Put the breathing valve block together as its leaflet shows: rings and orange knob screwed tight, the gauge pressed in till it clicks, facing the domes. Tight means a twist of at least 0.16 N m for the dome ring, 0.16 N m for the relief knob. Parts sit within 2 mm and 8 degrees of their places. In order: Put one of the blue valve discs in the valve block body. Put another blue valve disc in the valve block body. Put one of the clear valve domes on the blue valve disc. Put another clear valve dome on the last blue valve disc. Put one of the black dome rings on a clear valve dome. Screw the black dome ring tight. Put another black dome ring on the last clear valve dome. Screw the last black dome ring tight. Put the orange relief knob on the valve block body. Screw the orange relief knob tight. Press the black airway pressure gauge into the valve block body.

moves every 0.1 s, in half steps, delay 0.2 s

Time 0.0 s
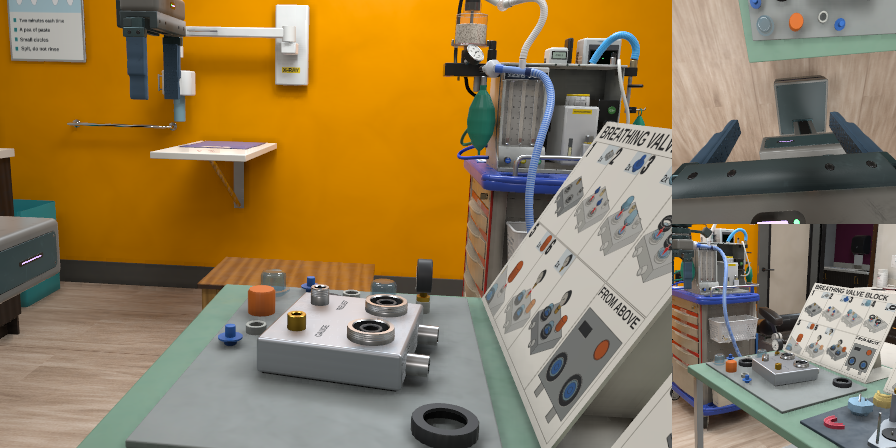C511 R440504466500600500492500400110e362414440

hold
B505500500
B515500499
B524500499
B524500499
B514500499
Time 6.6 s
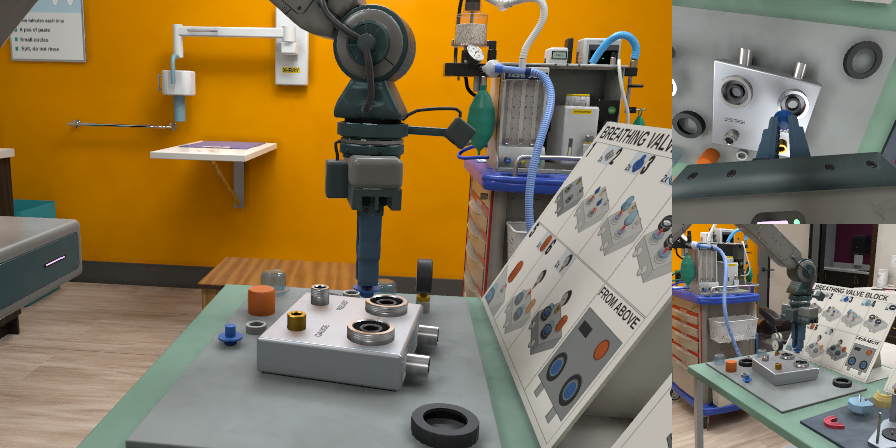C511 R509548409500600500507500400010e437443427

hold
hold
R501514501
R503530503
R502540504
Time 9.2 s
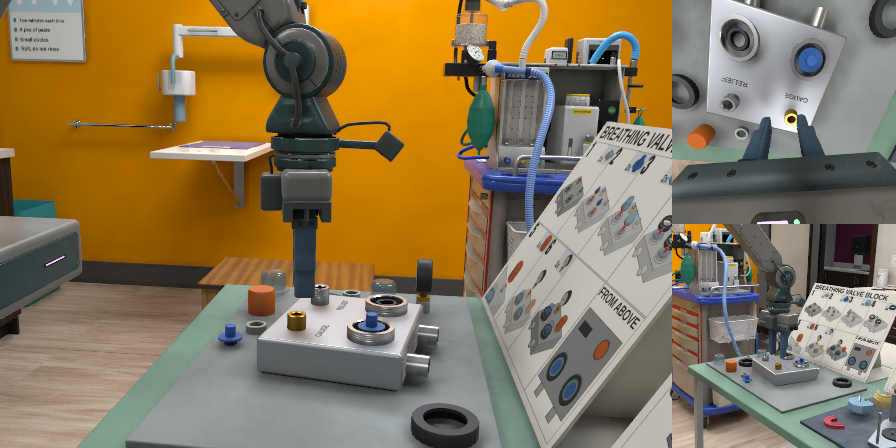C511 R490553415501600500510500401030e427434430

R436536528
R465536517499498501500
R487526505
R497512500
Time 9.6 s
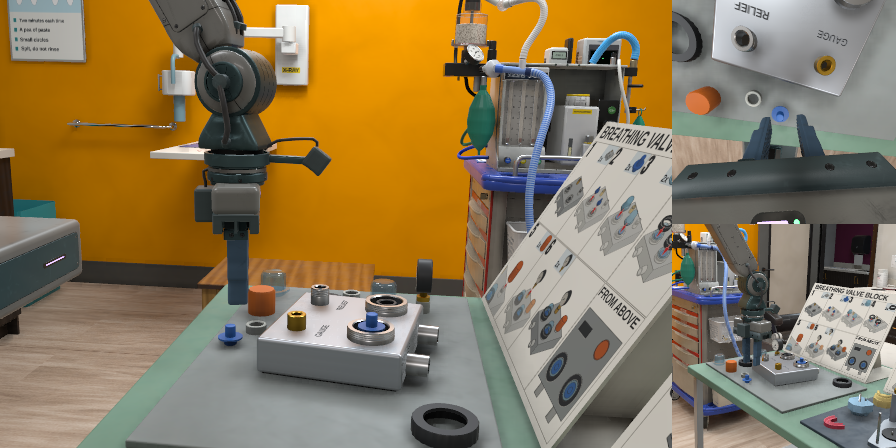C511 R473558423500600500512500401030e421429432

hold
hold
hold
R500514500
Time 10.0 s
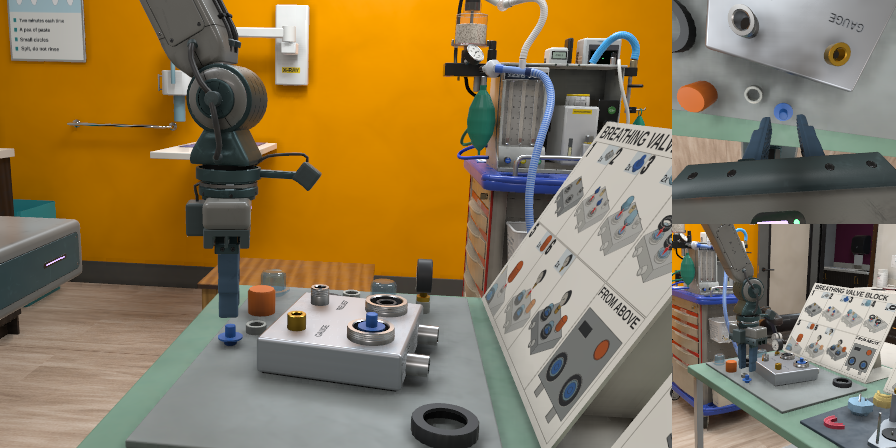C511 R471562423500600500512500401030e422430433

R500526500
R501530501
R501526501
R500516500
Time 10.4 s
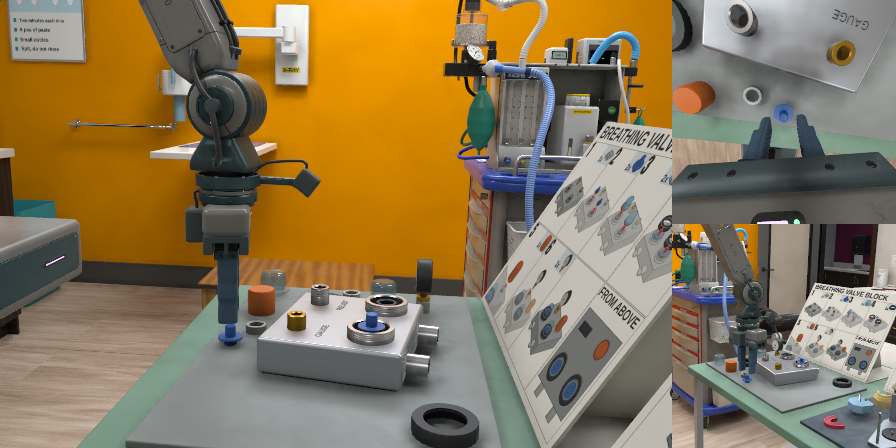C511 R471564423500600500512500401030e424431432

R500506500
hold
R499500501500500500470
R500500500
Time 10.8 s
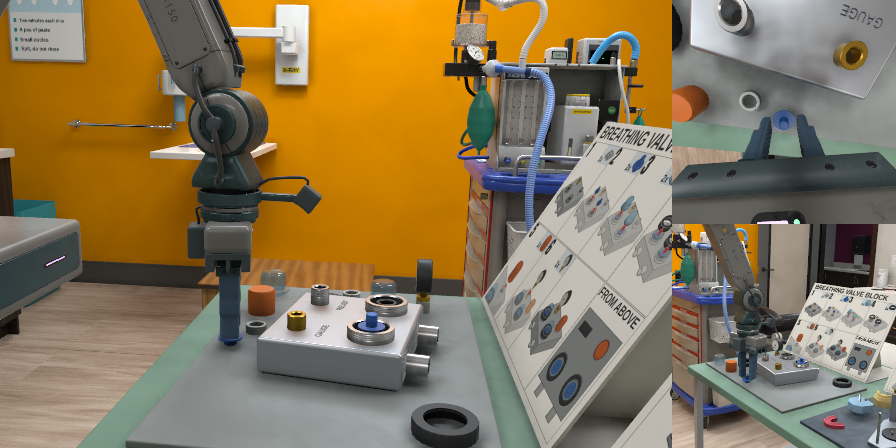C511 R471568423500600500512500401030e427433432

hold
hold
hold
hold
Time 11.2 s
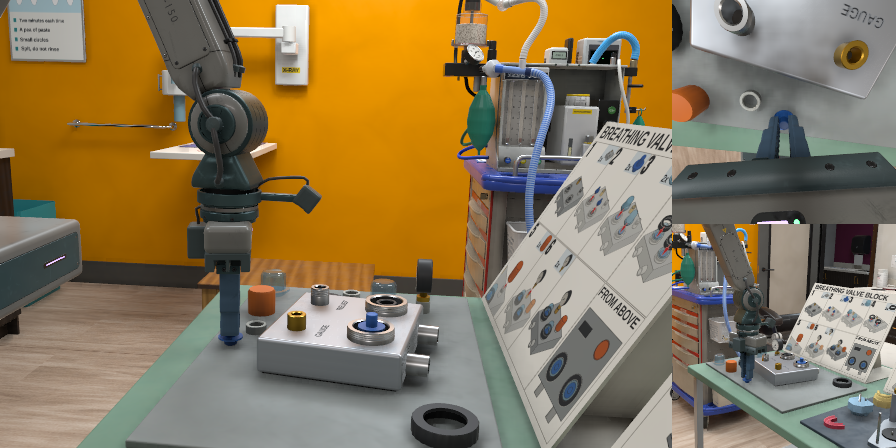C511 R471568424500600500512500401010e427433432

R500484500
R506462500500498500500
R523436502
R544422505500498500500
R574432508500498500500
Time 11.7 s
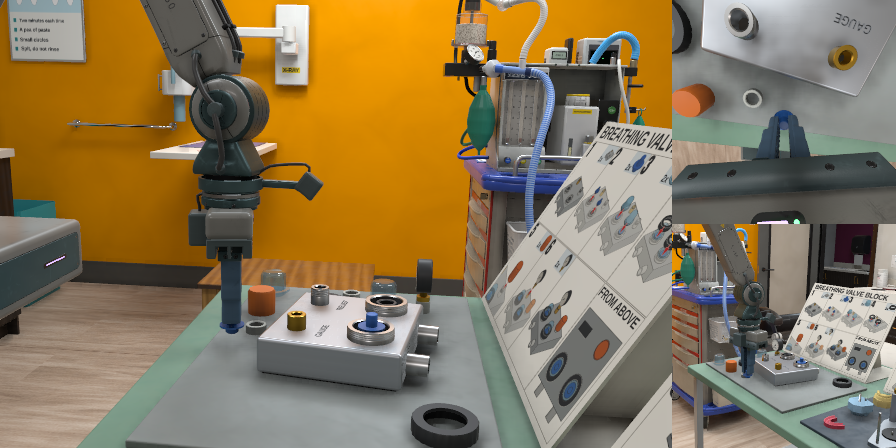C511 R472563424500600500513500401010e424432432

R595454512500496500500
R609476511
R612488511500498500500
R611492512501498499500
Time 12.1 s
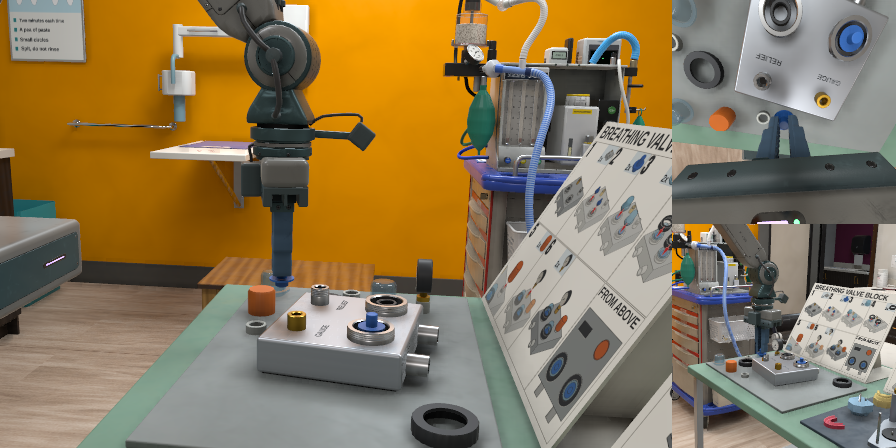C511 R488550425500600500515500401010e423431434

R604494511501496499500
R580496508
R553498505
R526498502
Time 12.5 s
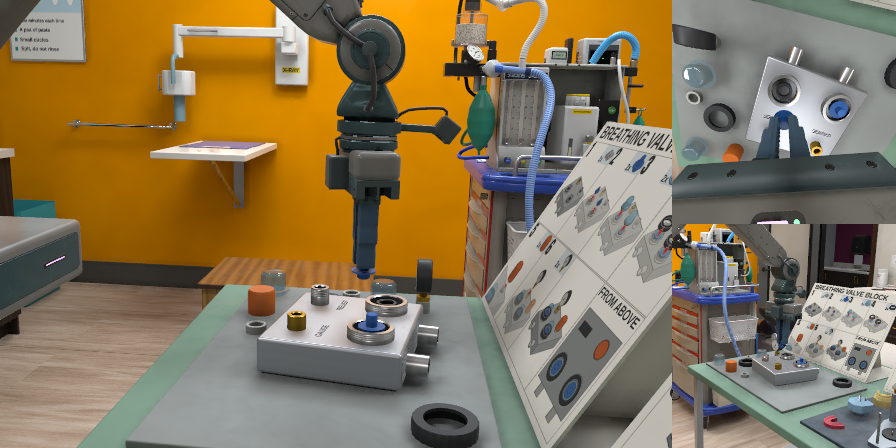C511 R511549428499600500517500402010e436441434

hold
hold
hold
hold
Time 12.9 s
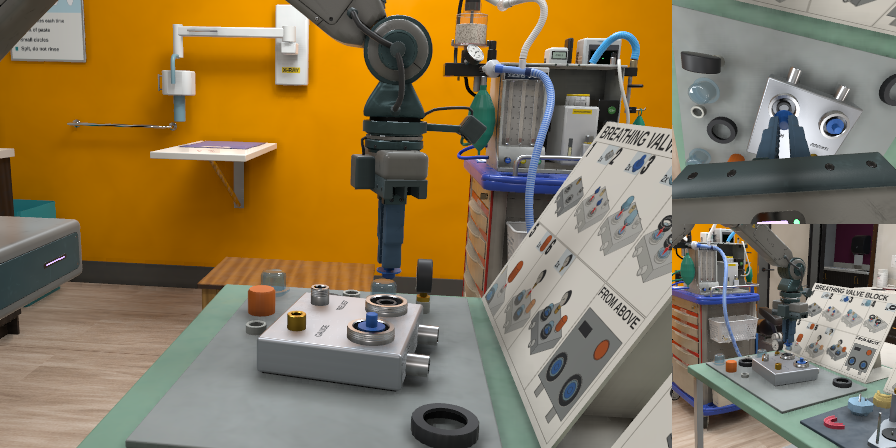C511 R516548428500600500517500402010e440445434

R500514500
R500528500
R500538500
R500536500
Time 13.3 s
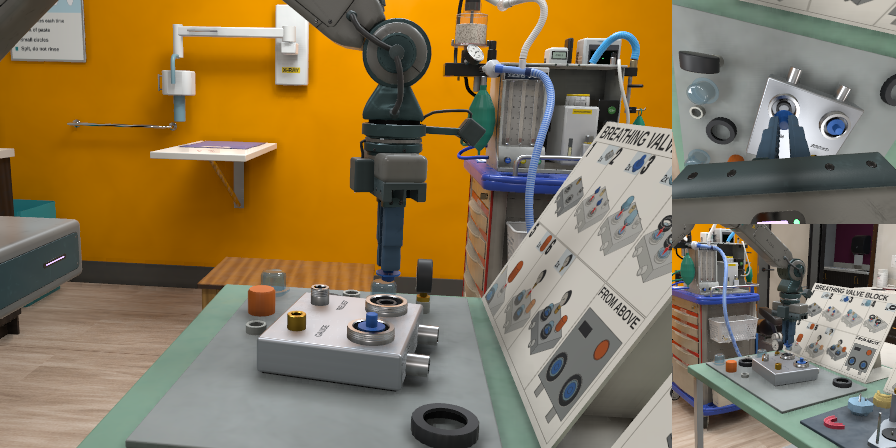C511 R516550428500600500517500402010e440445434

R500530500
R500520500
R500512500
hold
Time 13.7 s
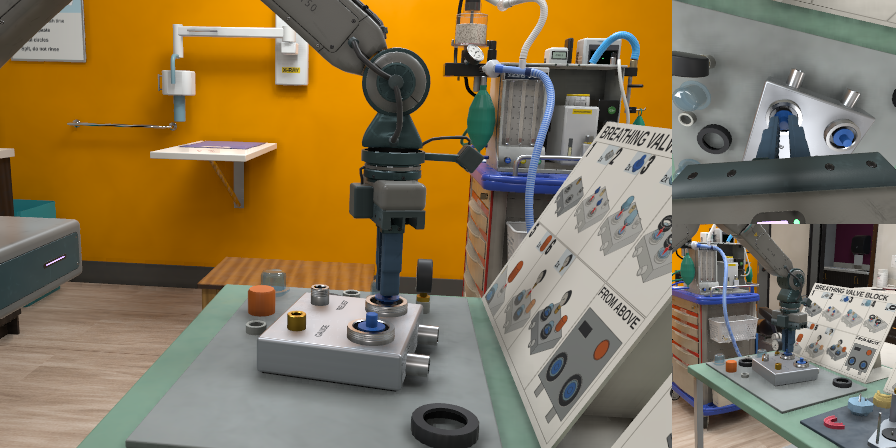C511 R516557428500600500517500402010e443448434

hold
R500502500500500500515
hold
hold
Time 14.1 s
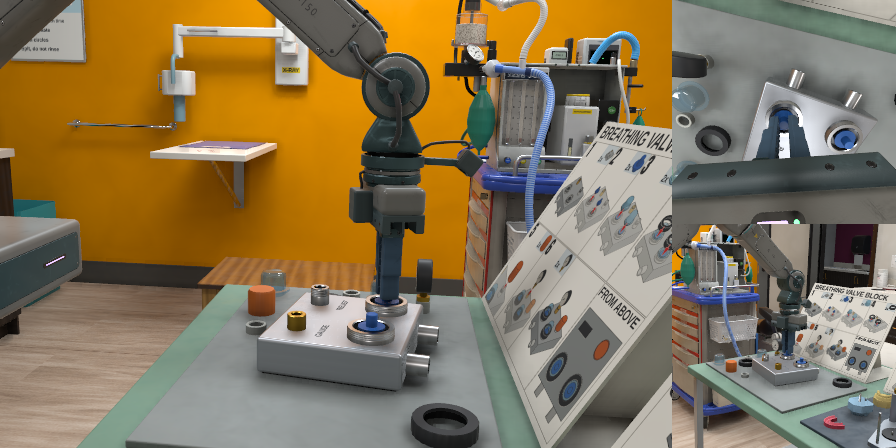C511 R516558428500600500517500402013e444449434

hold
R500492500
R499478501500498500500
R501470523
R502472559500498500500
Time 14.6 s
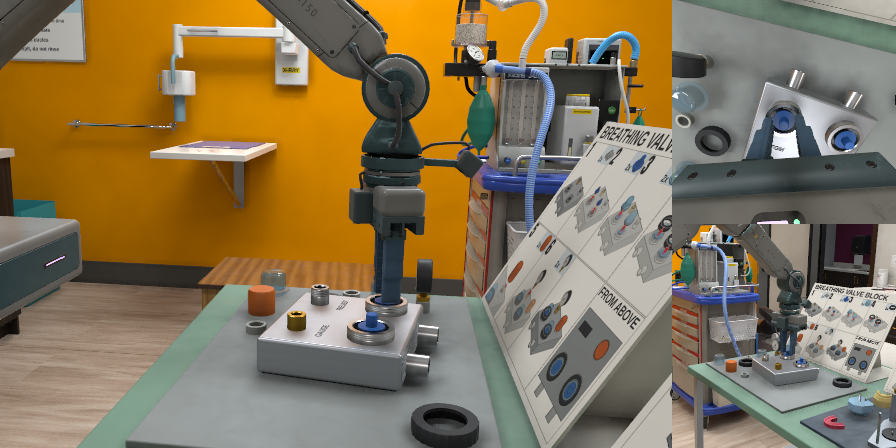C511 R516558428500600500517500402025e443449434

R504486590500496500529
R503502603
R503516603500496500500
R504522602500496500500e511518559
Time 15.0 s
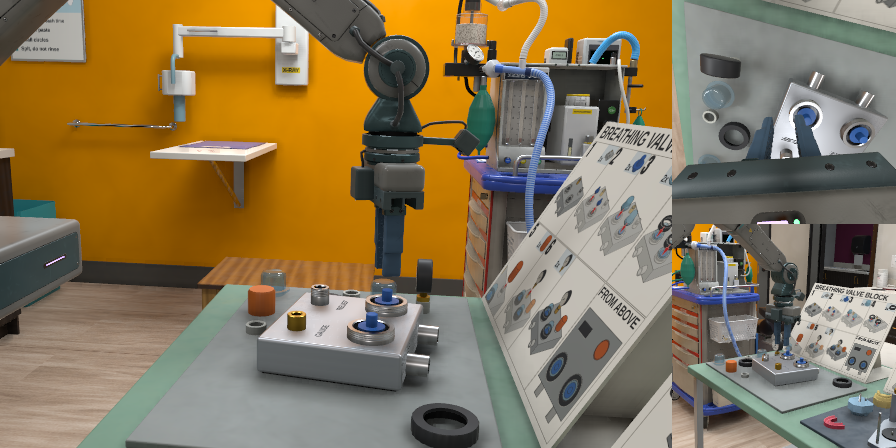C511 R516552439500600500519500402031e442446439

R503524585e511520551
R501524555500498500500
R502518524
hold
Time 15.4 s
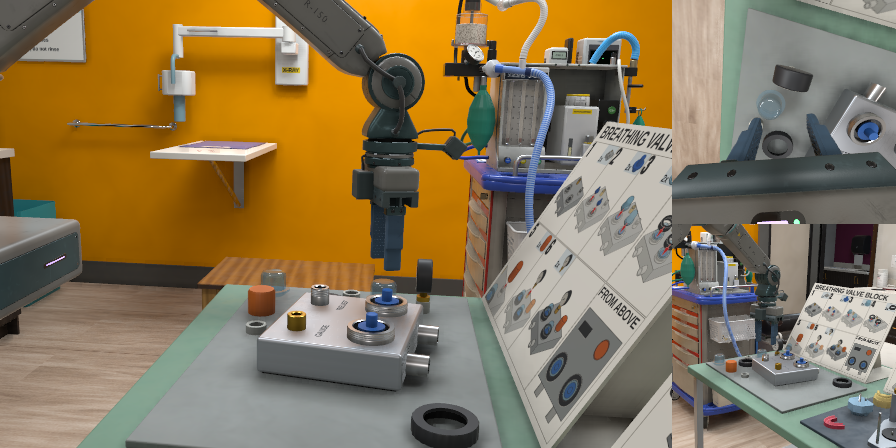C511 R517557459500600500522500402054e444450451

R500502503
hold
hold
R499508499
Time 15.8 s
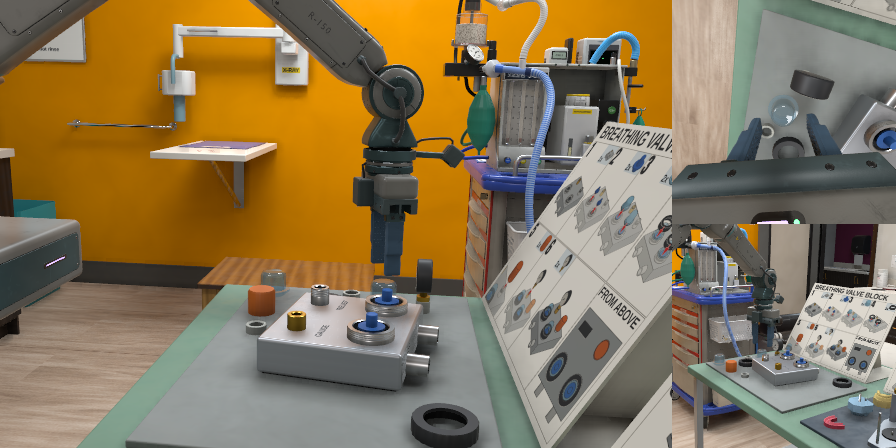C511 R517559463500600500522500402054e445451452

R500518500
R500532500
R501540501
R499536501
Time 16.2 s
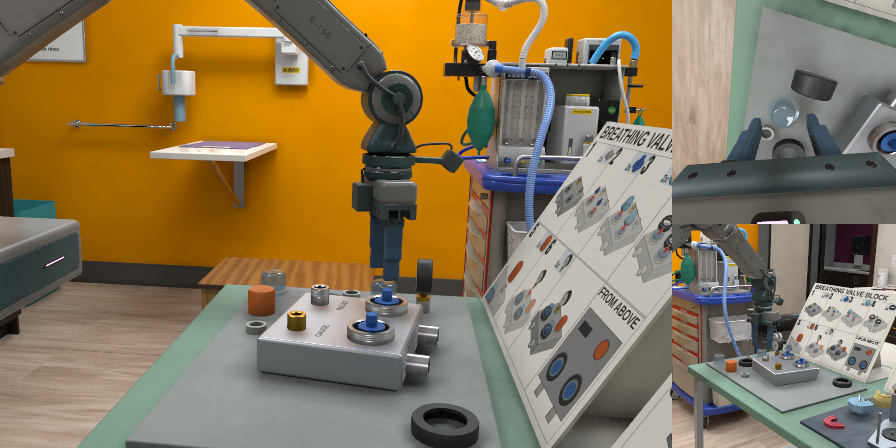C511 R517561463500600500522500402054e445452452

R500524500
R500512500
hold
hold
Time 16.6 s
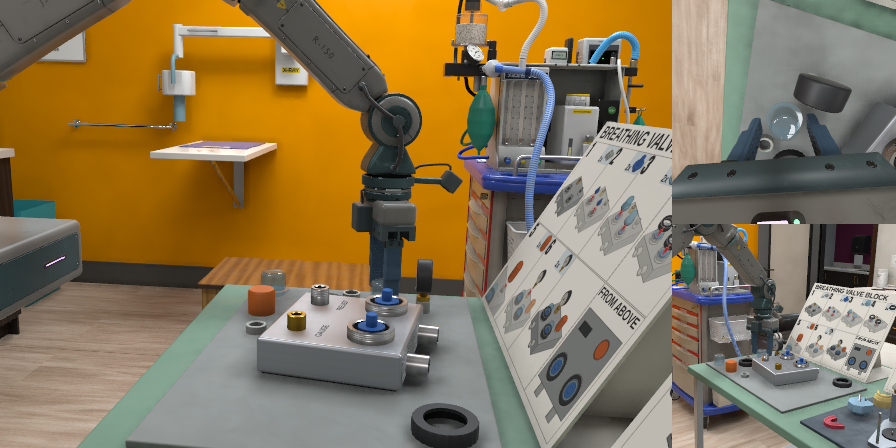C511 R517568463500600500522500402054e448455453

R500498500500500500460
R500498500500500500460
R500500500500500500460
R499500499500500500490
R499500499500500500490
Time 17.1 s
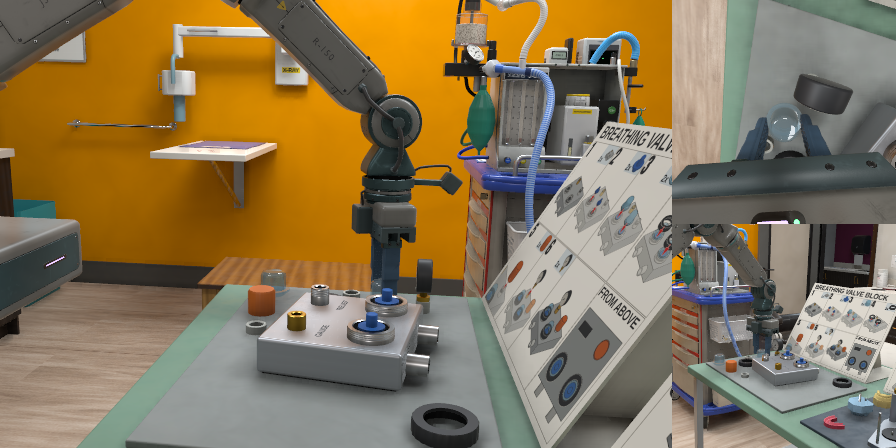C511 R517568463500600500522500402035e448456453

R500500500500500500490
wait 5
R500488497
R500472494500498500500
R499448483
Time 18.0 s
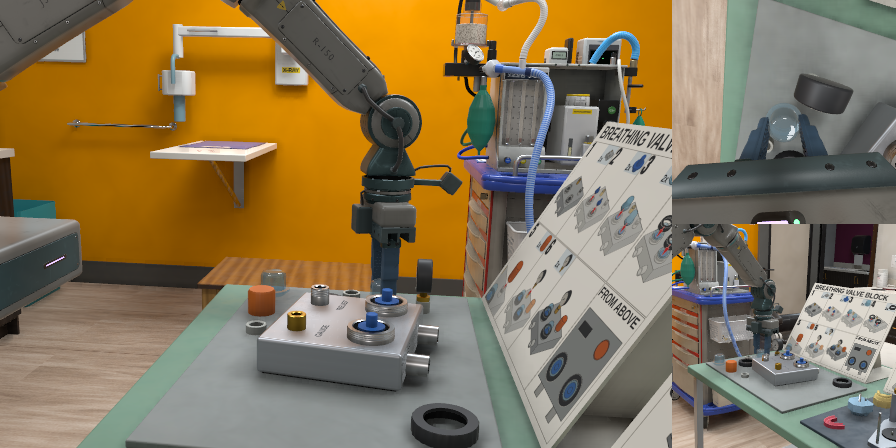C511 R517568463500600500522500402035e448456453

R499430469500498500500
R498430446500498500500
R497442427500496500500
R496460412
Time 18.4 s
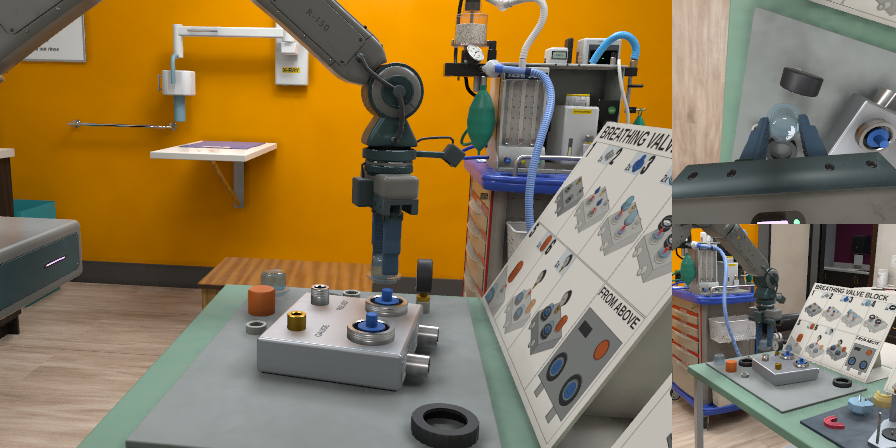C511 R517557458500600500524500403035e444450450

R496470407500498500500
R495478408500498500500
R497480415499496501500
R497486435
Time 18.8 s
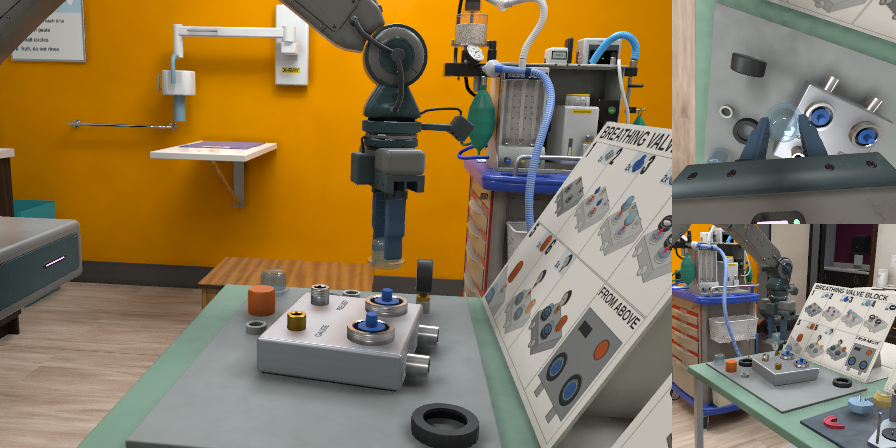C511 R516548440501600500526500403035e440445441

R500492459
R499496483
R500498494
hold
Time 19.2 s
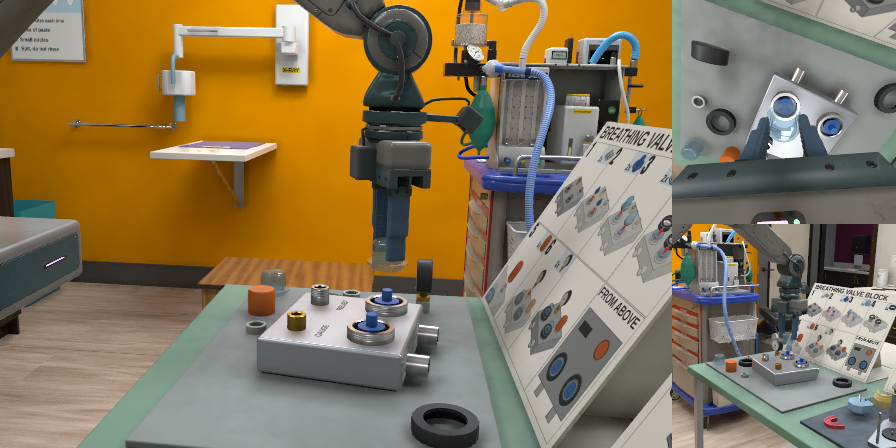C511 R516546428500600500527500404035e439444435

hold
R500516500
R500530500
R501542501
R500544500
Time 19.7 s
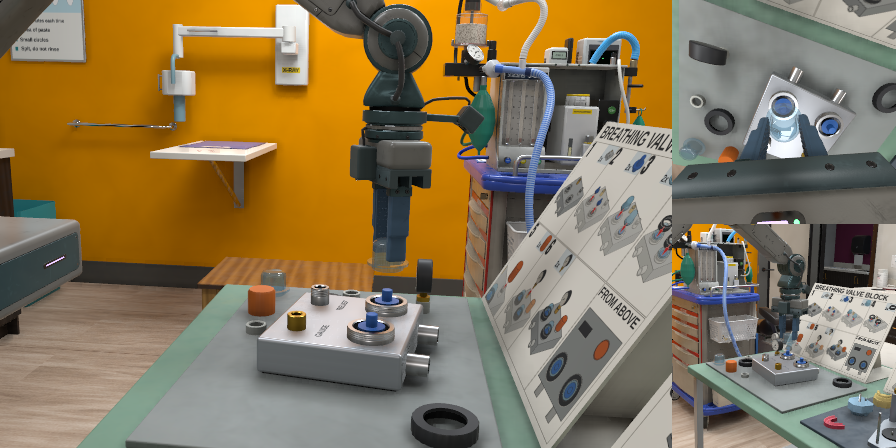C511 R516547428500600500527500404035e439444435

R500536500
R500524500
R500510500501500499500
hold
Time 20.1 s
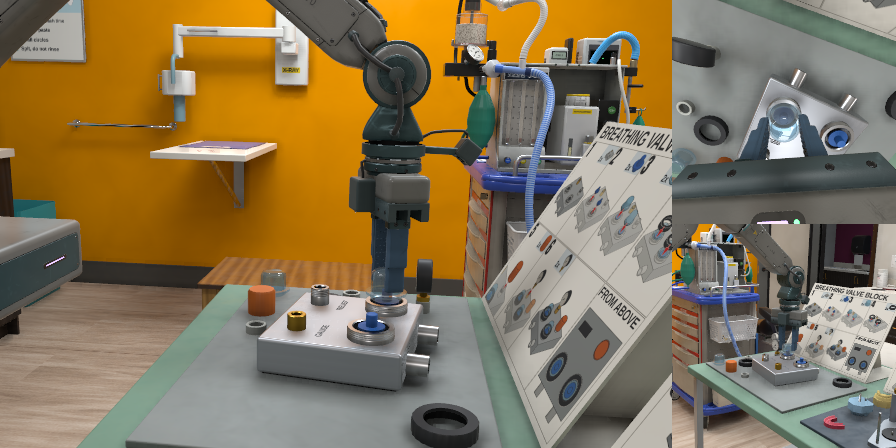C511 R516555428500600500527500404035e443448434

hold
hold
R500500500500500500515
hold
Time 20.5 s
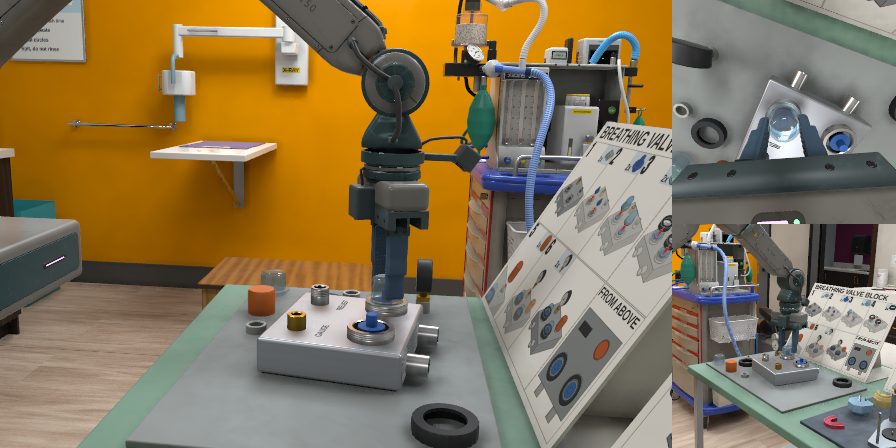C511 R516557428500600500527500404035e443448434

hold
hold
R500492500
R500478500
R497454503
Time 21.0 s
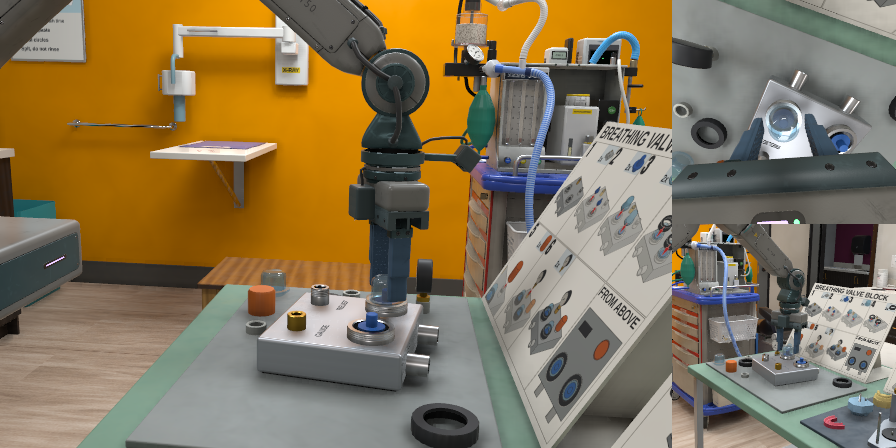C511 R516557428500600500527500404050e443448434

R492430509500498500500
R477430528
R453456554500498500500
R437484575
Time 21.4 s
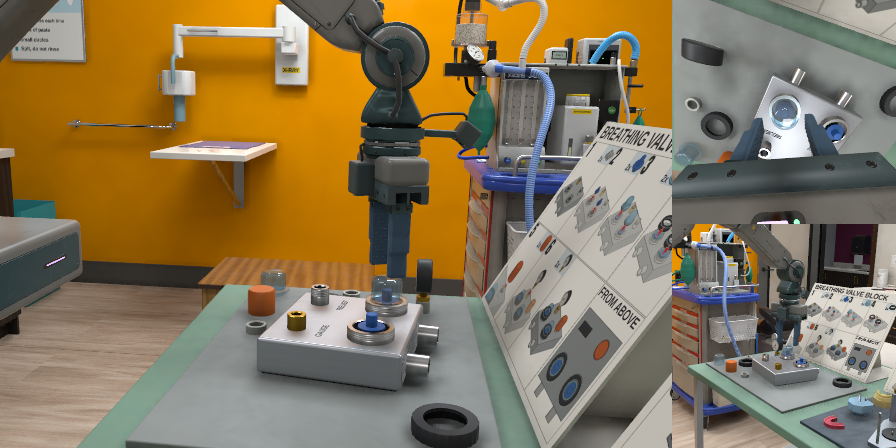C511 R515548429500600500528500404050e439444435

R431496581499498501500
R430500579499498501504
R431500578500498500500
R431500578
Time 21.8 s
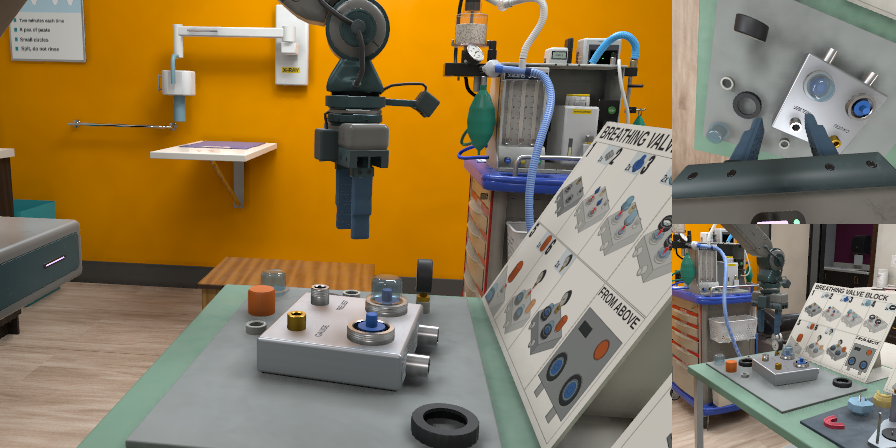C511 R504542442500600500529500404050e430435441

R431500581501498501500
R432506579
R437518575500498500500
R449542559500498500500
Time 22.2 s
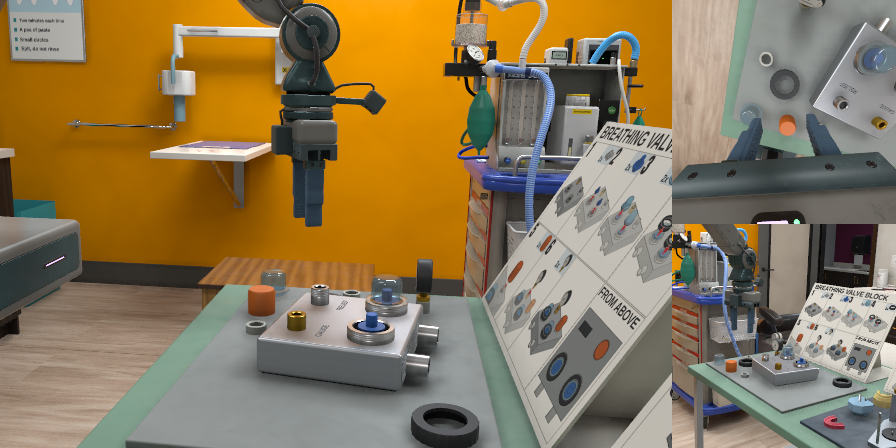C511 R489542459501600500530500405054e420429447

R472570534
R489578512501498501500
R499560501
R500532500500498500500
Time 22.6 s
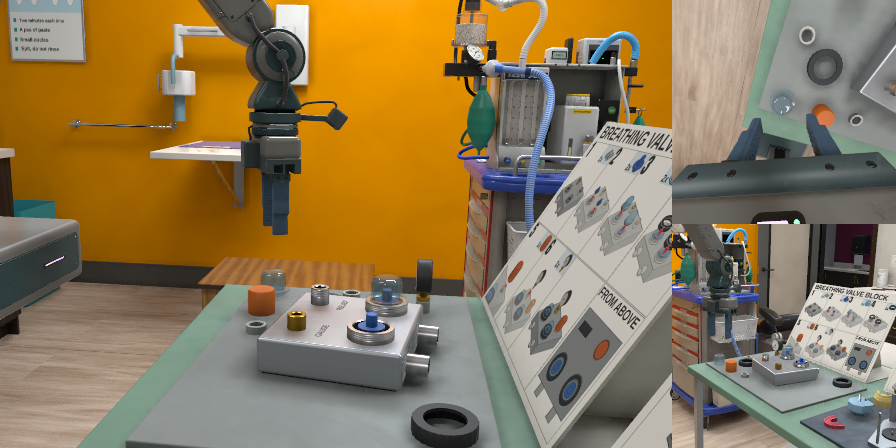C511 R479551471501600500531500405054e419429453

R500512500
hold
hold
hold
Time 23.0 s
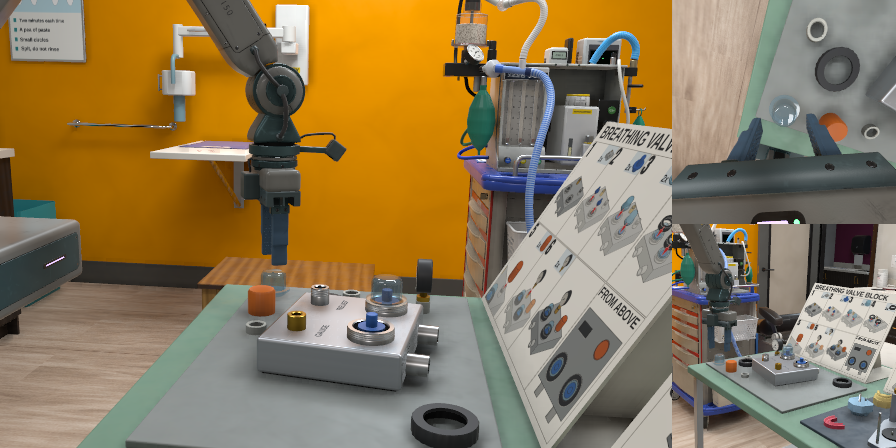C511 R478559472500600500532500405054e425433454

R500516500
R500534500
R500544497
R500540497
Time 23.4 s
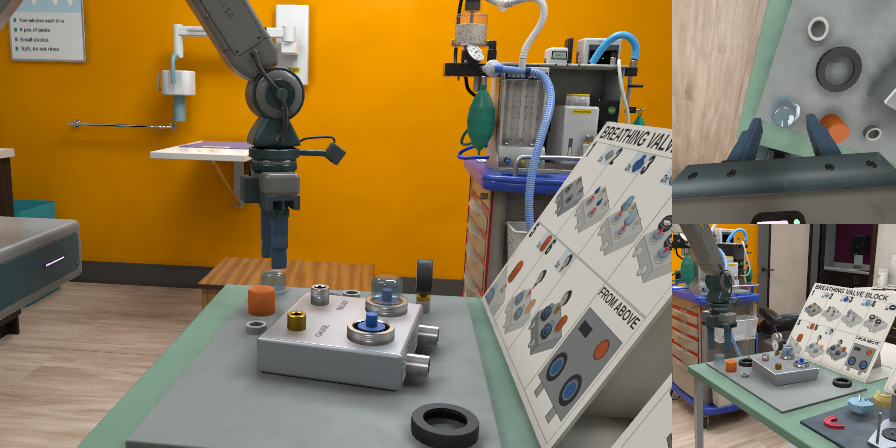C511 R478561472500600500532500405054e425433455

R500524500
hold
R500500500
R500500500500500500460
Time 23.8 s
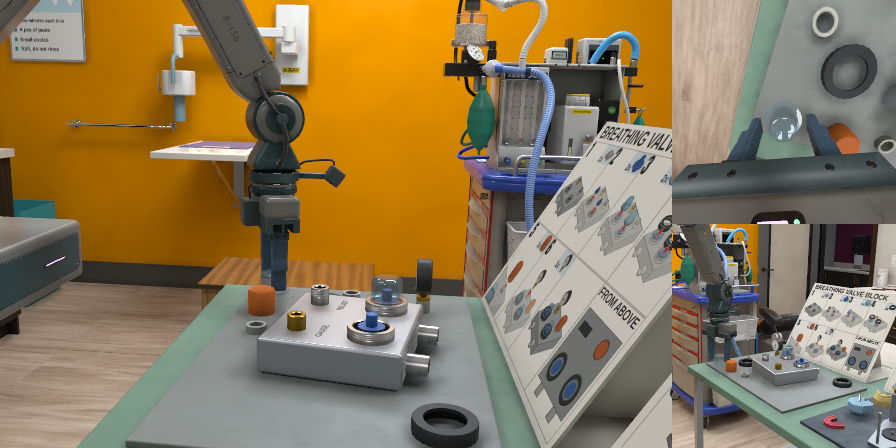C511 R478568472500600500532500405054e430437456

R500500500500500500460
R500500500500500500460
R500500500500500500490
R500500500500500500490
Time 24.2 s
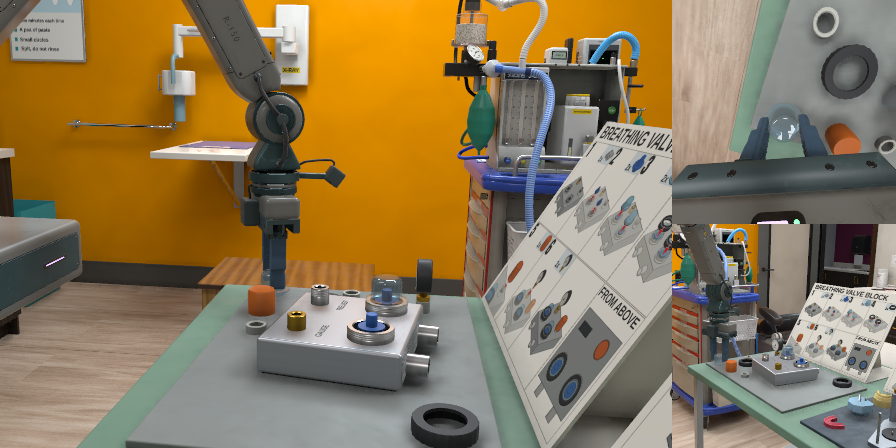C511 R478568472500600500532500405035e430437456

R500500500500500500490
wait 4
R501484499
R500462497
R504432490500498500500
R508412480500496500500
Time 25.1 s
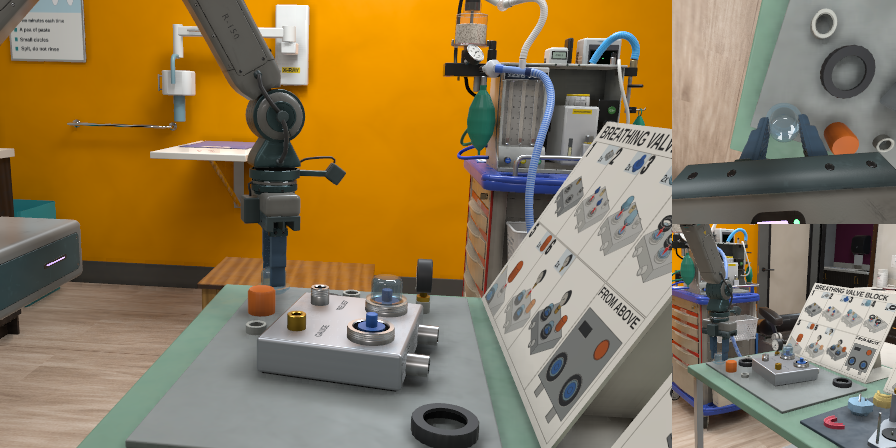C511 R479566472500600500532500405035e430437456

R520408461
R529420439500498500500
R539448419500496500500
R546474406
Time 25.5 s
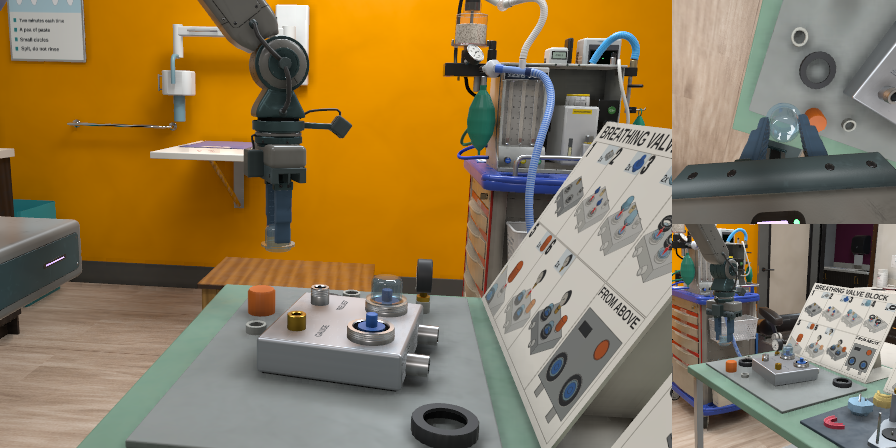C511 R481549466501600500534500406035e420429451

R551492400499496501500
R552498399500496500500
R550500399500496500500
R550500399
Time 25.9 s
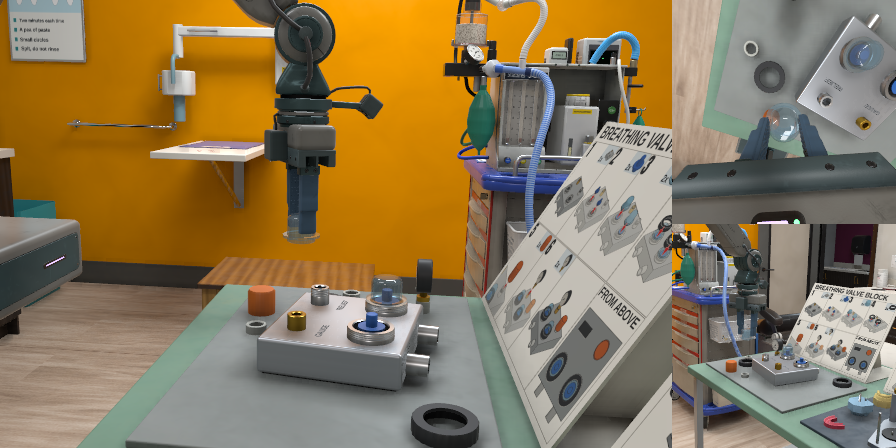C511 R491543446500600500537500407035e421429442

R550500399500496500500
R551502400
R550502402499496499500
R546506409
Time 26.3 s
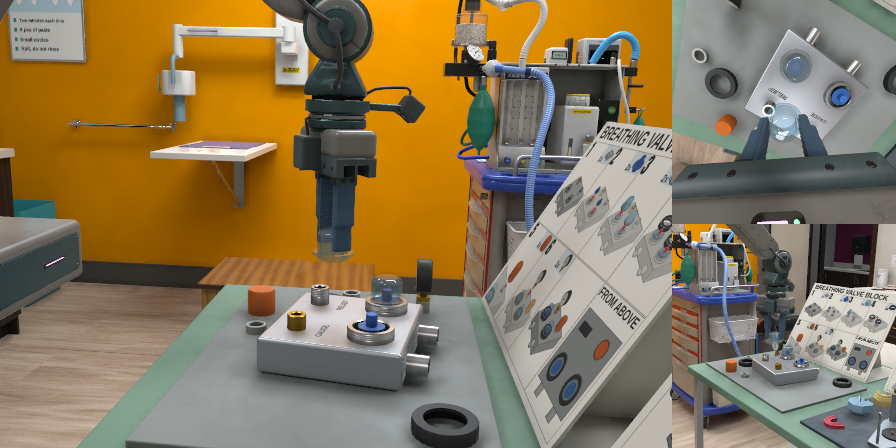C511 R501543425500600500539501408035e428434433

R533510432500498500500
R520514458500498500500
R509508481
hold
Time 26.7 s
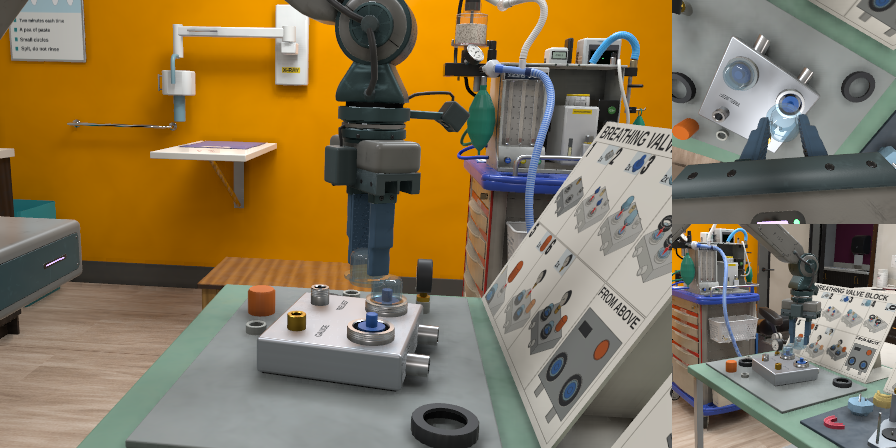C511 R509545408499600501541501409035e435441424

hold
hold
R500516503
R500532503
R501544501
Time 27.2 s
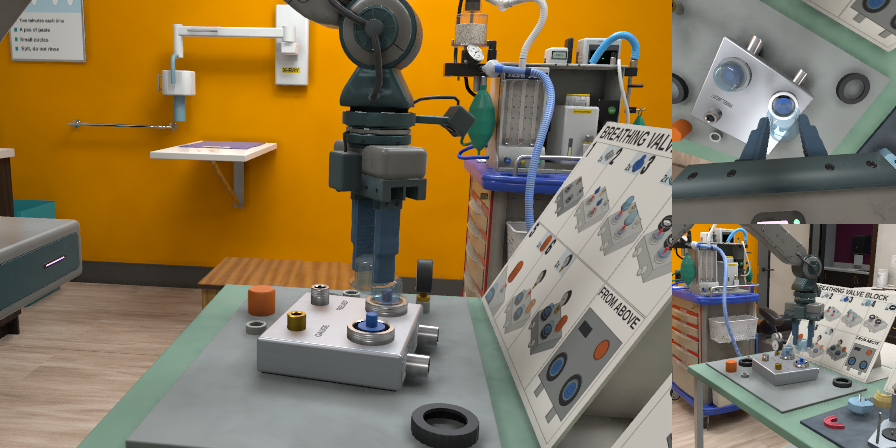C511 R510546406500600500541500409035e436443423

R500546500
R500538500
R500524500
R500510500
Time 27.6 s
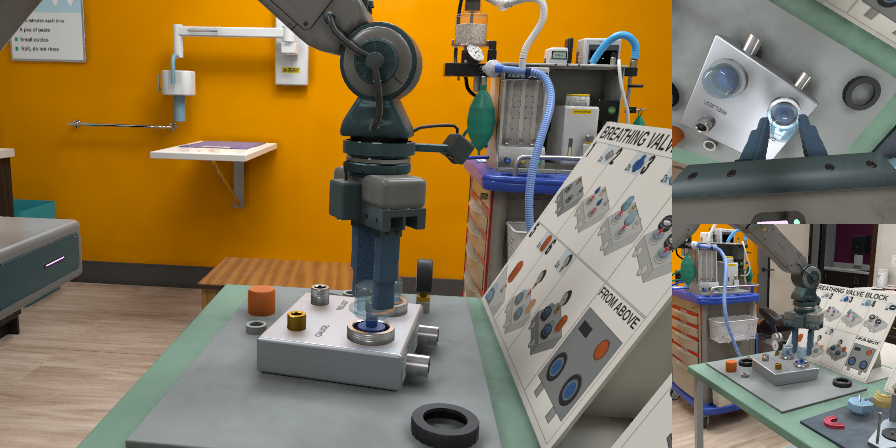C511 R510554407500600500542500409035e439446423

hold
R500502500
hold
R500502500500500500515
hold
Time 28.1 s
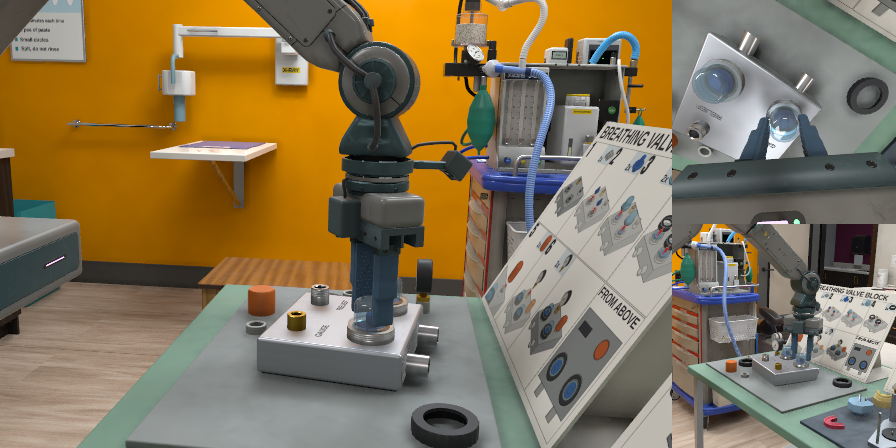C511 R510557407500600500541500409035e440447422

hold
hold
hold
hold
hold
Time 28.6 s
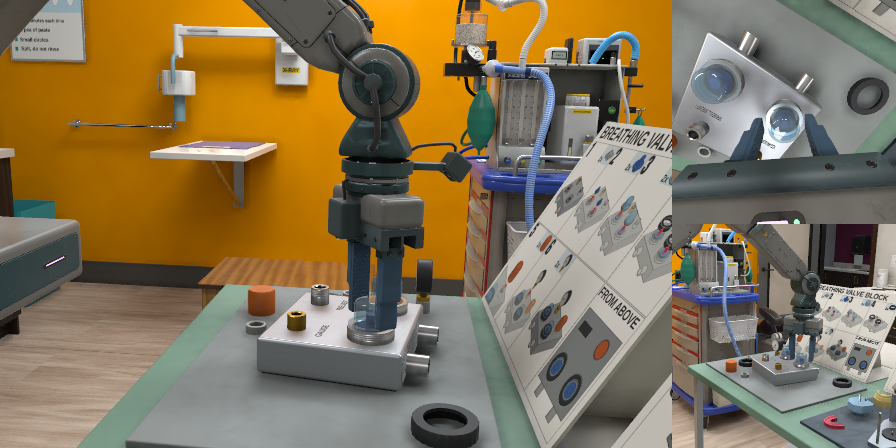C511 R510557407500600500541500409050e440447422

hold
R500496500500498500500
R500484500500490500500
R500468497500478500500
R503440494500460500500
R506422484500444500500
R522436455500436500500
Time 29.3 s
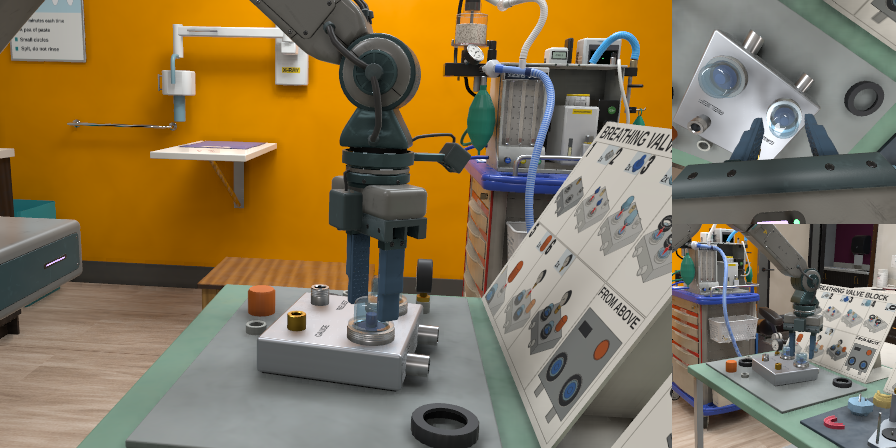C511 R510554407500600500548500413050e439446422

R537468425500434500526
R546494406500432500500
R546510406500432500500
R541536418500432500500
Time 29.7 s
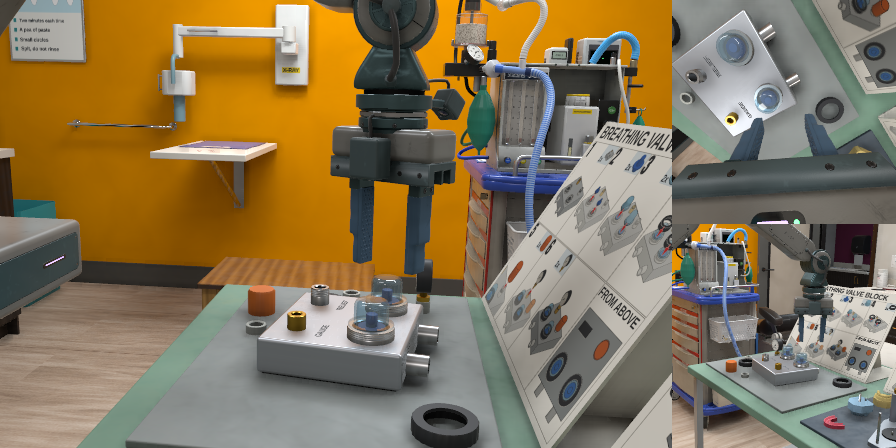C511 R515541398500600500581500442052e437446415

R533564432500432500500
R524584454500434500500
R513588474499440499500
R507572490499454499500
